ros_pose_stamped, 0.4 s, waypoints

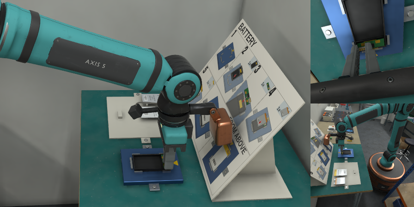R 689 -126 33, 0 0 -100, 38 92 0, 12. Camera 212 -779 716, 46 70 -54, 86 -50 7
pose: {position: {x: 0.6887, y: -0.1262, z: 0.0334}, orientation: {x: 0.196, y: 0.981, z: 0.000, w: 0.002}}
gripper: {position: 0.0123}

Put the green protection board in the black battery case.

pose: {position: {x: 0.6889, y: -0.1262, z: 0.0327}, orientation: {x: 0.196, y: 0.981, z: 0.000, w: 0.003}}
gripper: {position: 0.0273}
